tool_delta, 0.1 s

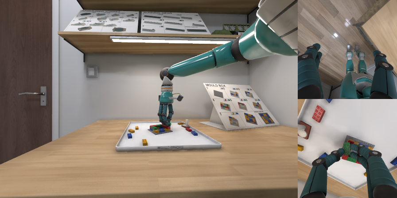R 90 112 497, 0 100 -1, -65 -1 -76, 12, tips 0 -15 145, 12 14 147, -12 13 146. L -377 -58 59, 0 100 0, 70 0 72, 126, tips 0 75 145, 12 -74 147, -12 -74 147. Base. Head -46 0. Camera 161, 0 0 100, 100 0 0

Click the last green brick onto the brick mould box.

R500509500499501462488t500506498i500495499m500496499 B500500500 E501500
